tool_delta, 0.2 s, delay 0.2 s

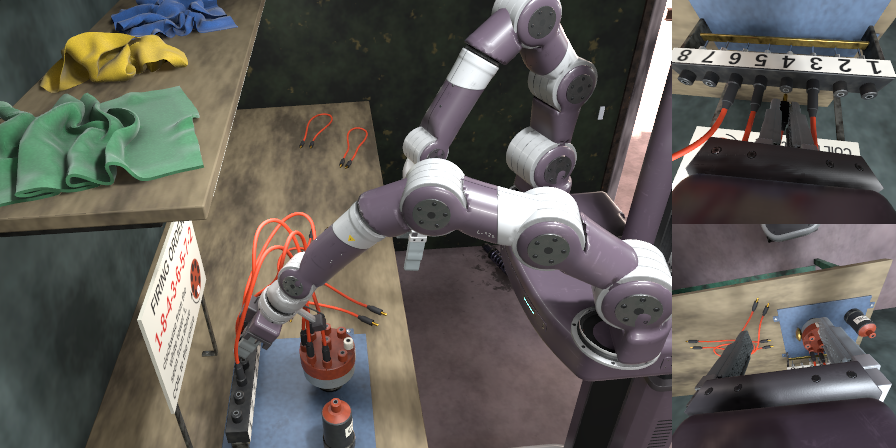R 100 733 922, -13 99 -1, 6 0 -100, 94. L -222 817 756, -57 82 8, -14 0 -99, 14. Base. Camera 1831, -3 58 81, 100 6 0

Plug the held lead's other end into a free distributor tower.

R501500500 L511500515500500500486 B500500500
